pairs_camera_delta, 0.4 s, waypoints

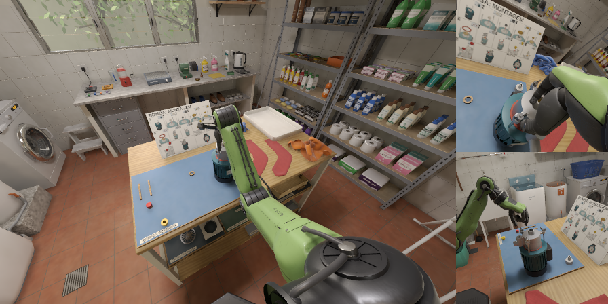R -40 -34 699, -7 74 66, -6 -67 74, 19, tips 15 23 125, 15 71 126, 7 43 75, -10 40 66. Base. Head -27 42. Camera 727, 0 -74 -67

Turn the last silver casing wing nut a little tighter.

position x=+0 y=-1 z=-1 rotation rx=+0.4 ry=-2.1 rz=-8.0 grip=+1 thumb thumb_x=+0 thumb_y=+0 thumb_z=+0 index index_x=+0 index_y=+0 index_z=+0 middle middle_x=+0 middle_y=+0 middle_z=+0 ring ring_x=+0 ring_y=+0 ring_z=+0 | base forward=+0 left=+0 turn_left=+0.0 | head pan=-0.1 tilt=+0.0
